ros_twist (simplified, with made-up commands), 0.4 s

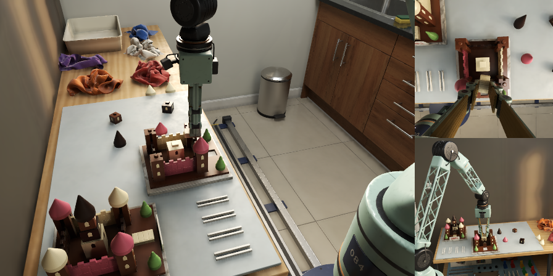R 466 -430 927, 2 0 -100, -18 -98 0, 28. Base. Camera 646 322 1454, -23 -77 -60, -96 28 0

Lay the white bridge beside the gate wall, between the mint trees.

twist: {linear: {x: -0.105, y: 0.003, z: -0.129}, angular: {x: 0.00, y: 0.00, z: 0.37}}
gripper: {position: 0.026}
cmd_vel: {linear: {x: 0.000, y: 0.000}, angular: {z: 0.000}}
